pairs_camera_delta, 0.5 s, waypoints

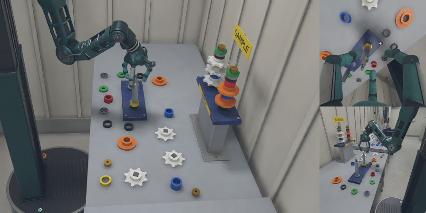R -107 -114 1411, -9 78 62, -94 14 -31, 66, tips 0 -41 153, 36 21 152, -36 21 153. Base. Camera 995, 9 -78 -62

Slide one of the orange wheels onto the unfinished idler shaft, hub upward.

position x=-9 y=+195 z=-63 rotation rx=-1.1 ry=+9.0 rz=+7.1 grip=+1 thumb thumb_x=+0 thumb_y=+0 thumb_z=+0 index index_x=+0 index_y=+0 index_z=+0 middle middle_x=+0 middle_y=+1 middle_z=+0 | base forward=+0 left=+0 turn_left=+0.0
